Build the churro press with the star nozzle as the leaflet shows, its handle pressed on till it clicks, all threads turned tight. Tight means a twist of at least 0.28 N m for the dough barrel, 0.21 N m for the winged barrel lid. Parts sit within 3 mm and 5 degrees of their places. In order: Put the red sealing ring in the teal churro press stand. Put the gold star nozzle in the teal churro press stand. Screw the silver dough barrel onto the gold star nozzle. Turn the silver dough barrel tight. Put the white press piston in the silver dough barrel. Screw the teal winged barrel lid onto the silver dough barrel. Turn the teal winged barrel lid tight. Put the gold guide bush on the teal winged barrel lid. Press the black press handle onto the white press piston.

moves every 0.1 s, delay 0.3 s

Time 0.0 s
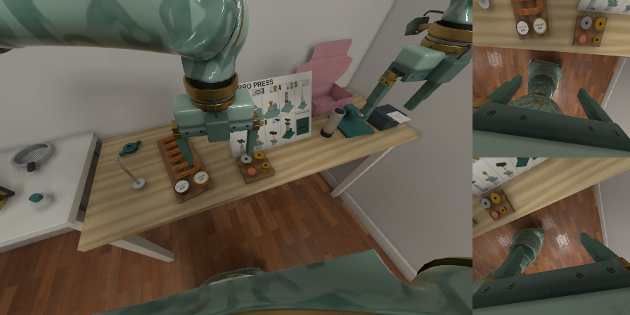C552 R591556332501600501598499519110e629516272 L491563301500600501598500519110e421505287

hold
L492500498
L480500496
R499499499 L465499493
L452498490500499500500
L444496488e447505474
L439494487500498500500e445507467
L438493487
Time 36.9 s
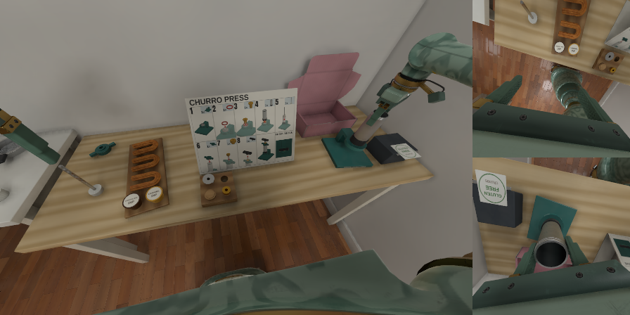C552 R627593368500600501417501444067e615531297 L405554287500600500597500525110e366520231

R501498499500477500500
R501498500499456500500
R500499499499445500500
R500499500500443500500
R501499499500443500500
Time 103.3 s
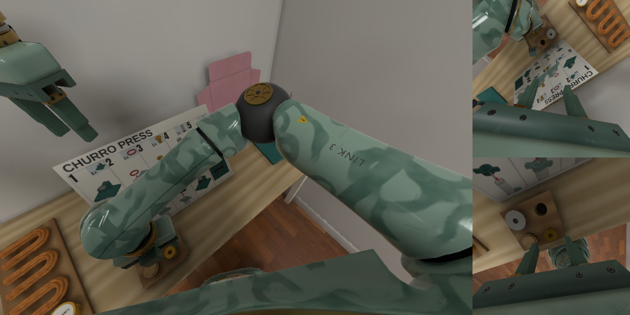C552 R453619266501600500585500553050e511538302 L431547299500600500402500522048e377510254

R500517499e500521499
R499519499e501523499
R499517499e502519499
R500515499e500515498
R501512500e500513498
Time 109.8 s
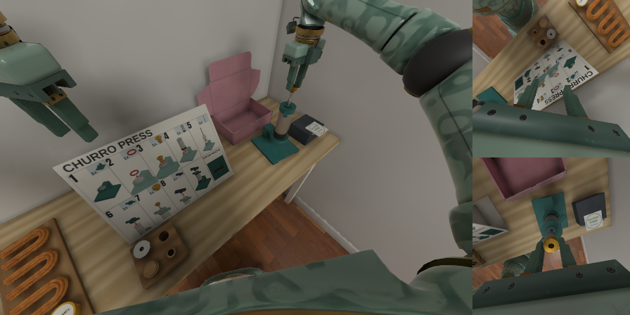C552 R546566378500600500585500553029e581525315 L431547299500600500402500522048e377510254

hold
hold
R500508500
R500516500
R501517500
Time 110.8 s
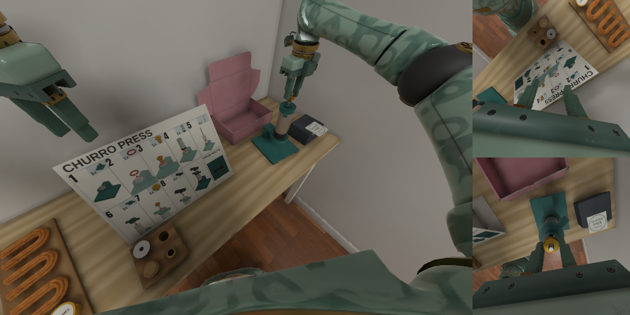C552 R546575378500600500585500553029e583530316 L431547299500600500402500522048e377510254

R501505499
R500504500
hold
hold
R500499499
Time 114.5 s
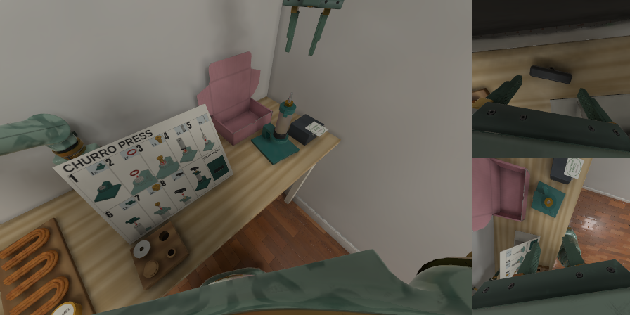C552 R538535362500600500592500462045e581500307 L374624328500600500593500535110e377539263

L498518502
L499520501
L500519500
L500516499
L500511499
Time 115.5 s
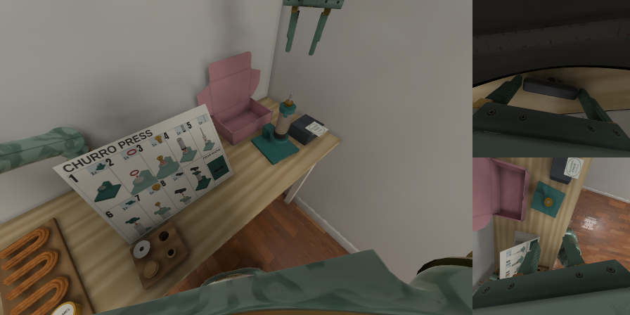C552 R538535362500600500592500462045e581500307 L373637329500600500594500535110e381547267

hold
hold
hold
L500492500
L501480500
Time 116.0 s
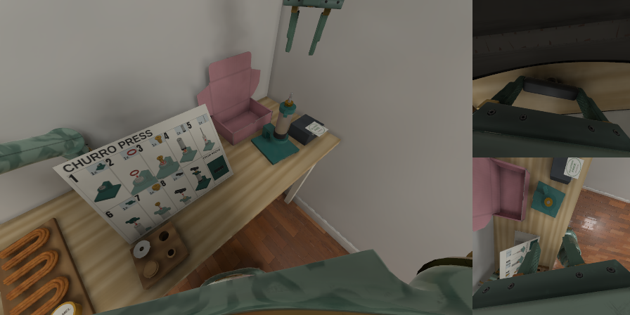C552 R538535362500600500592500462045e581500307 L373637329500600501594500535099e380547267

L503464501e493478496
L507450503500501500500e493470494
L512441506499502500500e496469495
L516438509499503500500e500470498
L522439511499503500500e505469503
L530443513500504500500e509470507
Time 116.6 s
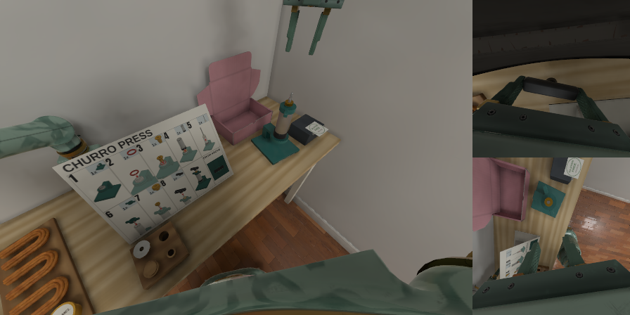C552 R538534362500600500592500462045e581500307 L374624330500600501594500535099e378539264

L538452513500504499500
L545463511500503499500
L543477507499502500500
L536488505
L523496502
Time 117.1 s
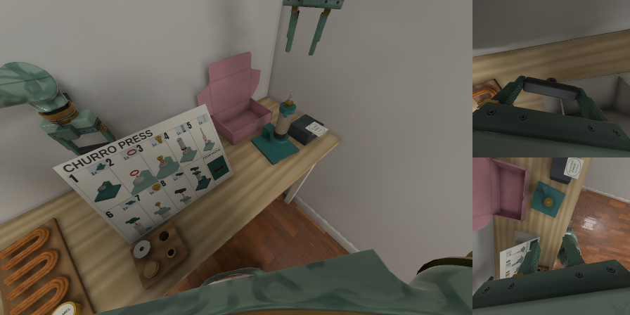C552 R538535362500600500592500462045e581500307 L387595336500600501596500529099e380524266

L511499500
hold
hold
hold
B501499500
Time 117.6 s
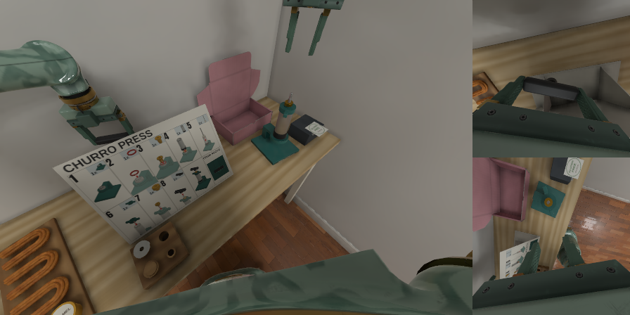C552 R538535362500600500592500462045e581500307 L403589338500600500596500527099e385520270

B503494500
B507488500
B510482500
B514476500
B516470500
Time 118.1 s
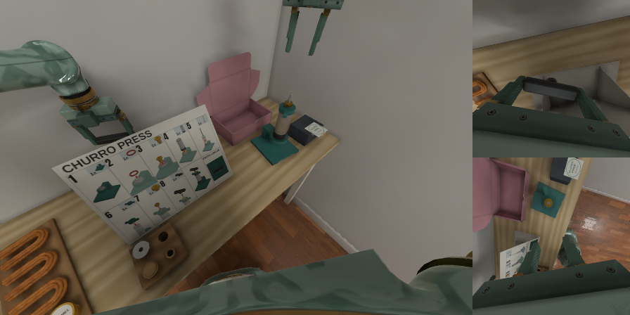C552 R538535362500600500592500462045e582500307 L403589339500600500596500527099e386520270

B519466500
B521463499
B522460499
B523458500
B524458500
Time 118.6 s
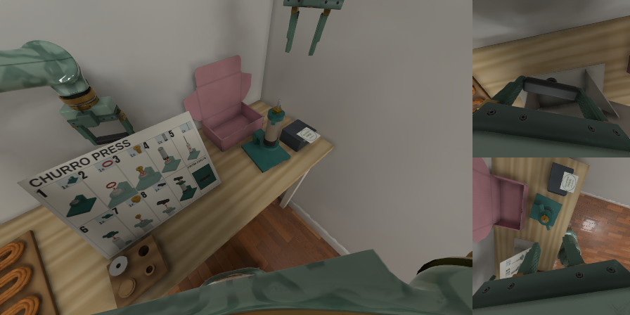C552 R538535362500600500592500462045e580500305 L403589339500600500596500527099e384520269

B524459499
B522460499
B521463500
B519466500
L499499499 B516471500
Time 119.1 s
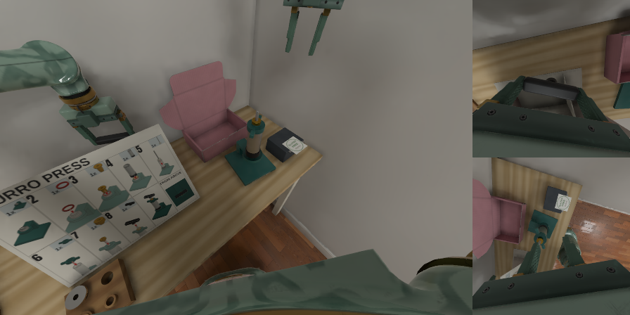C552 R538535362500600500592500462045e579500305 L403589338500600500596500527099e383520268

B513476500
B510482500
B507487500
hold
hold
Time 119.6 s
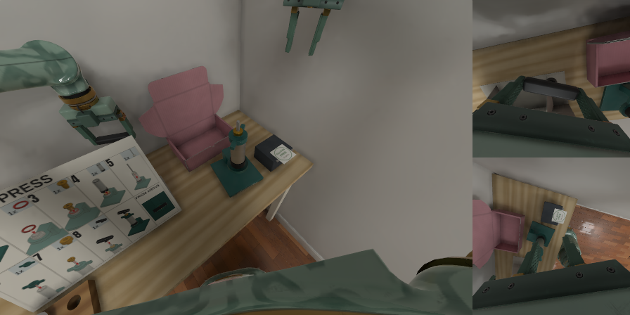C552 R538535362500600500592500462045e580500306 L402589339500600500596500527099e384520269

hold
hold
hold
hold
hold
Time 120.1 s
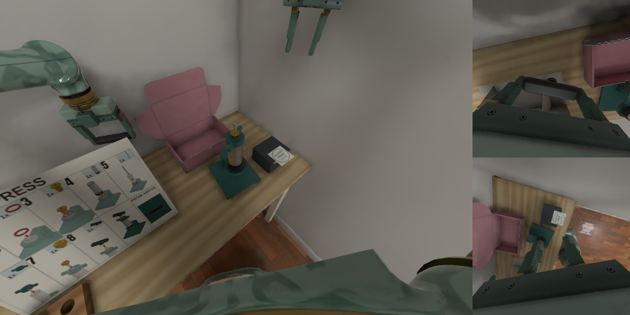C552 R538535362500600500592500462045e582500307 L403589339500600500596500527099e386520270

hold
L513495502
L529491505
L546486508500498500500
L556483510500496500500
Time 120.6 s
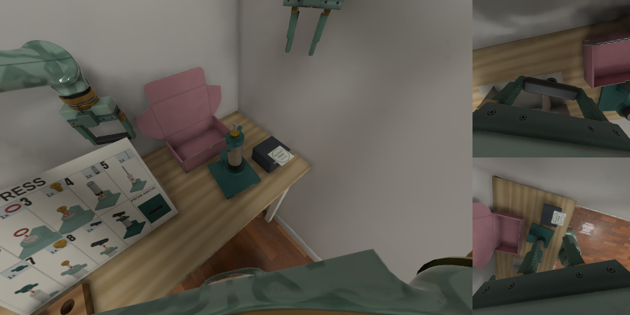C552 R538535362500600500592500462045e581500307 L403589339500600500596500527099e385520270

L563481511500495500500
L565481510500494499500
L565481507500493499500
L566480502501493500500
L566480498501493500500
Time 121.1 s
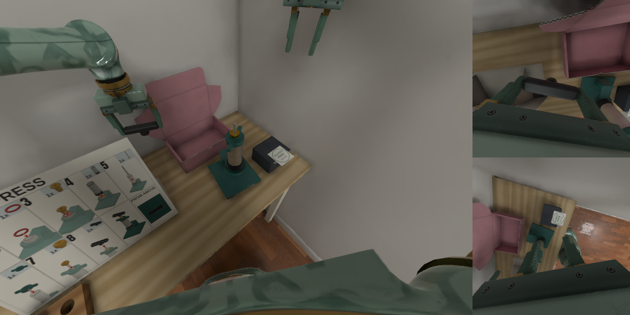C552 R538535362500600500592500462045e581500307 L426582343500600500595500532099e397515279

L566480496500493499500e540491512
L566480495500493499500e540498512
L565481495500493500500e544500511
L562483495500494500500e544503509
L557484496500496499500e541508508
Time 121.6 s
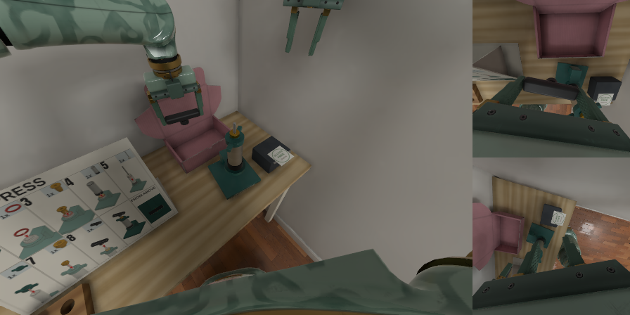C552 R538535362500600500592500462045e581500307 L463571345500600500589500545099e418508287

L545488496500498499500e534511507
L532492497e524511504
L517497499
hold
hold
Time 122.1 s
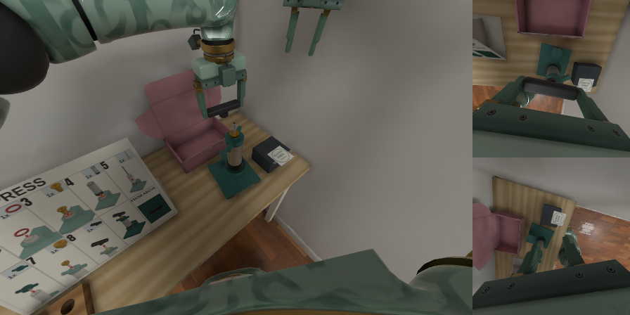C552 R538535362500600500592500462045e581500307 L492564343500600499585500552099e439511292

L499499499
L500499498
L503500493
L506502488
L507502486
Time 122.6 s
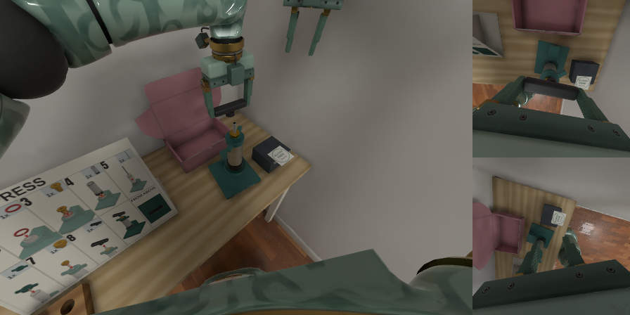C552 R538535362500600500592500462045e581500307 L495563343501600500586500552099e443512293

L505502488
L504502492
L502502495
L501504498
L500507499
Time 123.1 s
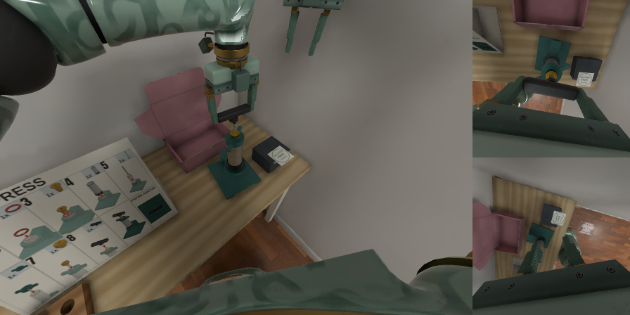C552 R538535362500600500592500462045e581500307 L497564338501600500586500552099e441511292

L500508499
L500508499
L500506499
L500505499
hold
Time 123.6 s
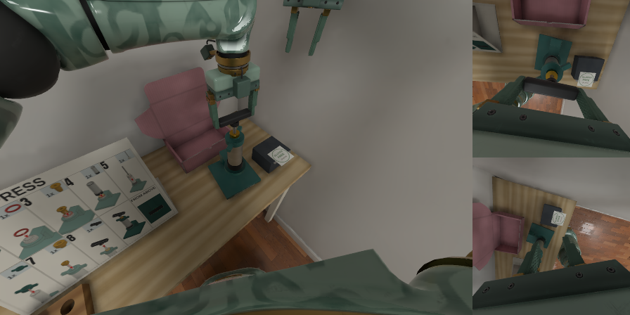C552 R538535362500600500592500462045e581500307 L498568337501600500586500552099e441512292

hold
L500500499
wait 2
L500504499
L500507499
L500510499
L500512499
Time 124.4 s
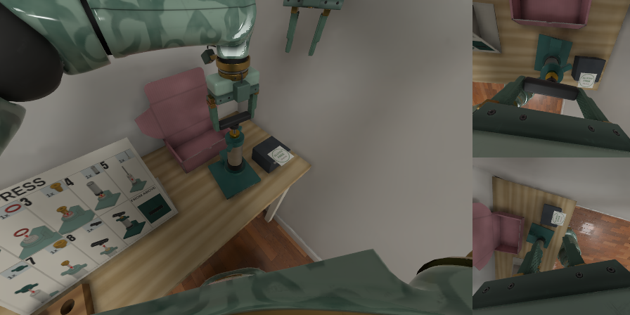C552 R538535362500600500592500462045e581500307 L498569337500600500586500552099e441513293

L500514499
L501515499499500500500
hold
L500514499
L500508499
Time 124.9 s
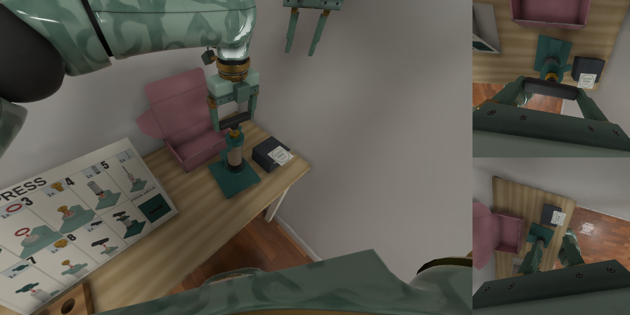C552 R538535362500600500592500462045e581500307 L498570338500600501585499552099e441514294

L500501499
L500492499
L500482499
L500476498
L500478498
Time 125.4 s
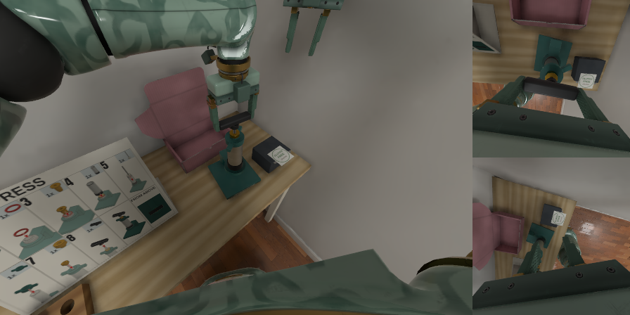C552 R538535362500600500592500462045e581500307 L498570337500600500585500552099e441513293

L500486498
L500493499
hold
hold
hold
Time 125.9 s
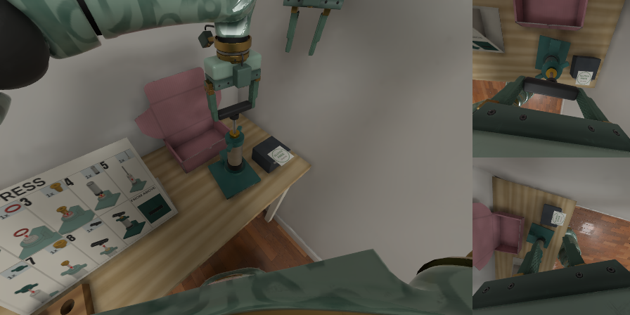C552 R538535362500600500592500462045e581500307 L498561337500600501586499552099e441509291

hold
L500500498
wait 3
L500507498
L500515498
L500517499
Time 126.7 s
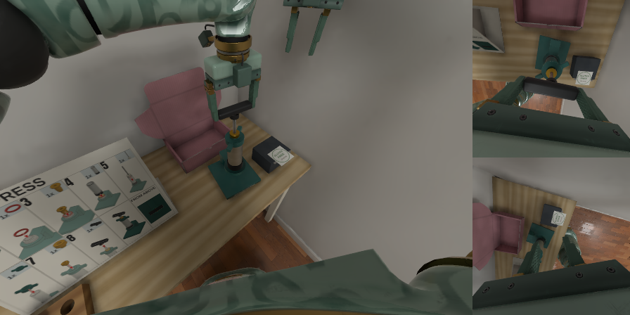C552 R538535362500600500592500462045e581500307 L498561337500600501586499552099e442509291

L500515499
L500512498
L500509498
hold
hold
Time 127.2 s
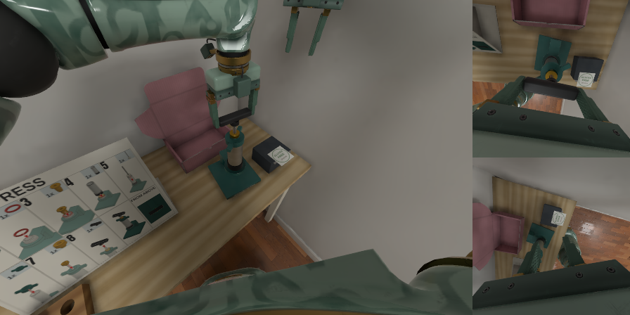C552 R538535362500600500592500462045e581500307 L498568337500600500585500552099e441512292

L500501498499500500511
hold
L499498499
L499487500
L499476499
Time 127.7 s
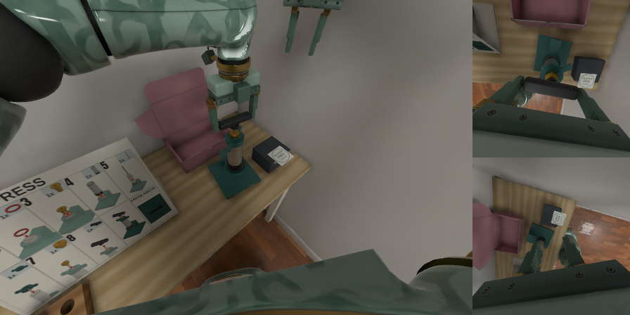C552 R538535362500600500592500462045e581500307 L498570337500600500585500552110e440513293

L495471497
L487473493
L472478488500501500500
L462483484
L463488484500501500500
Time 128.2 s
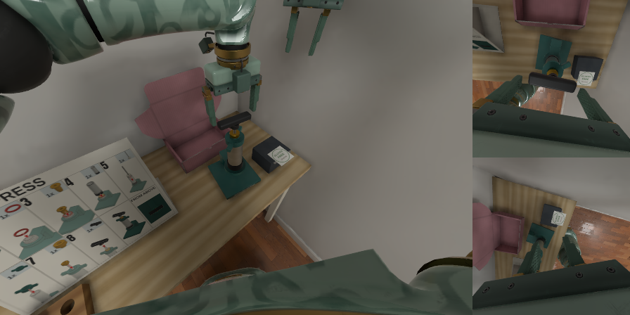C552 R538535362500600500592500462045e581500307 L497562336500600500585500552110e440509292

L471492487
L484496492
hold
hold
hold
